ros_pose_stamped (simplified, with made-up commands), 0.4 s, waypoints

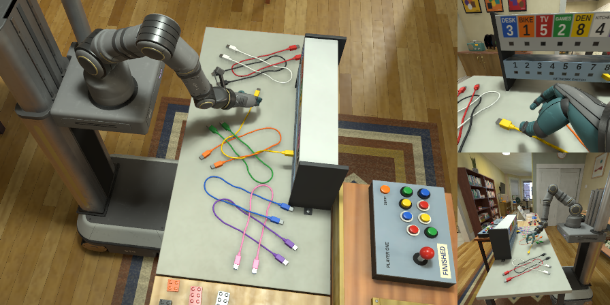R 463 106 66, 17 68 -71, 97 -25 0, 17, tips 13 19 105, 13 60 105, 6 36 63. Base. Camera 495 -831 1262, -6 51 -86, 99 12 0
pose: {position: {x: 0.4632, y: 0.1056, z: 0.0659}, orientation: {x: -0.732, y: -0.566, z: -0.299, w: 0.233}}
gripper: {position: 0.0166}
thumb: {thumb_x: 0.0125, thumb_y: 0.0189, thumb_z: 0.1045}
index: {index_x: 0.0127, index_y: 0.0598, index_z: 0.1053}
middle: {middle_x: 0.0056, middle_y: 0.0364, middle_z: 0.0625}
base: {forward: 0.0000, left: 0.0000, turn_left: 0.000}

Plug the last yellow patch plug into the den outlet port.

pose: {position: {x: 0.4620, y: 0.1085, z: 0.0536}, orientation: {x: -0.726, y: -0.573, z: -0.297, w: 0.238}}
gripper: {position: 0.0157}
thumb: {thumb_x: 0.0124, thumb_y: 0.0191, thumb_z: 0.1043}
index: {index_x: 0.0126, index_y: 0.0602, index_z: 0.1053}
middle: {middle_x: 0.0055, middle_y: 0.0366, middle_z: 0.0619}
base: {forward: -0.0002, left: 0.0000, turn_left: 0.000}
